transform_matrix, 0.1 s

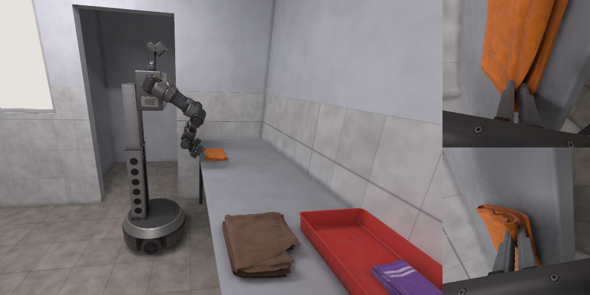R 459 -99 25, 84 0 -55, -55 0 -84, 6. L 461 104 25, 84 0 -55, -55 0 -84, 7. Base. Camera 310 -1749 638, 16 94 -30, 99 -15 4
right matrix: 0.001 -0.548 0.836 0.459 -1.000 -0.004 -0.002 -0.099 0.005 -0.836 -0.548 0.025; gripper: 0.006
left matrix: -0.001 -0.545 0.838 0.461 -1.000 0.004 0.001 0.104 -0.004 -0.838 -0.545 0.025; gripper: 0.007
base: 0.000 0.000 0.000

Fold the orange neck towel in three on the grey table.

right matrix: 0.000 -0.548 0.836 0.459 -1.000 -0.005 -0.003 -0.099 0.006 -0.836 -0.548 0.023; gripper: 0.004
left matrix: 0.000 -0.546 0.838 0.461 -1.000 0.004 0.003 0.104 -0.005 -0.838 -0.546 0.023; gripper: 0.005
